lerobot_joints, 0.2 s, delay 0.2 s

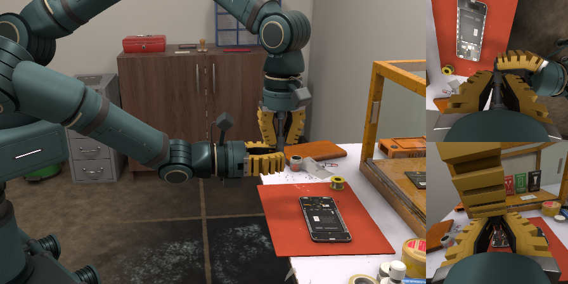R joints -25 94 22 63 163 47 -29, 623 387 122, 70 72 0, 72 -70 -1, 13. L joints 28 46 17 74 144 -61 -44, 626 391 163, 0 0 -100, -70 -71 0, 10. Torso joints 76. Camera 1009 -212 447, -63 68 -38, 74 67 -2
{"right_j1.pos": -25.0, "right_j2.pos": 93.8, "right_j3.pos": 22.2, "right_j4.pos": 63.3, "right_j5.pos": 162.6, "right_j6.pos": 47.2, "right_j7.pos": -29.0, "right_grip.pos": 14, "left_j1.pos": 28.0, "left_j2.pos": 45.5, "left_j3.pos": 16.7, "left_j4.pos": 73.7, "left_j5.pos": 144.2, "left_j6.pos": -61.0, "left_j7.pos": -43.6, "left_grip.pos": 11, "t1.pos": 75.8}

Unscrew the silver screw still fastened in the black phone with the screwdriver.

{"right_j1.pos": -25.0, "right_j2.pos": 93.7, "right_j3.pos": 22.2, "right_j4.pos": 63.4, "right_j5.pos": 162.7, "right_j6.pos": 47.2, "right_j7.pos": -29.1, "right_grip.pos": 53, "left_j1.pos": 28.0, "left_j2.pos": 45.6, "left_j3.pos": 16.6, "left_j4.pos": 73.8, "left_j5.pos": 144.2, "left_j6.pos": -60.9, "left_j7.pos": -43.6, "left_grip.pos": 5, "t1.pos": 75.8}
